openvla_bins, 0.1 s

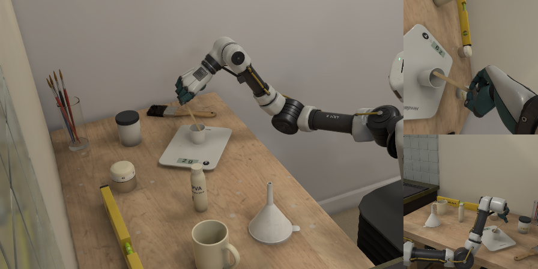R -60 -105 1656, -48 59 65, -54 39 -75, 0, tips 18 34 107, 19 55 109, 6 44 68, -10 42 60, -22 41 54. Camera 920, -8 -85 -52

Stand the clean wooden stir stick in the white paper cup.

129 134 132 128 128 128 0 128 128 128 128 128 128 128 128 128 128 128 128 128 128 128
